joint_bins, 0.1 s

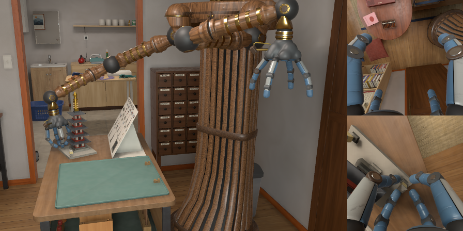R joints 67 67 -101 48 86 -72 90, 612 -687 38, -7 13 -99, -29 -95 -11, 37, tips 0 -28 179, 28 0 179, 0 28 179, -28 0 179. L joints -15 88 73 118 -97 -105 -13, 471 563 498, 0 0 -100, 0 -100 0, 195, tips 0 110 179, 110 0 179, 0 -110 179, -110 0 179. Torso joints 489. Base. Camera 1692 1053 721, -75 -61 -25, -63 77 1

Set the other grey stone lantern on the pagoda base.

129 129 128 131 128 127 130 49 128 128 128 128 128 128 128 128 128 128 128 128 128 128 128 128 128 128 128 255 128 128 128 128 128 128 128 128 128 128 128 128 128 128 128 128
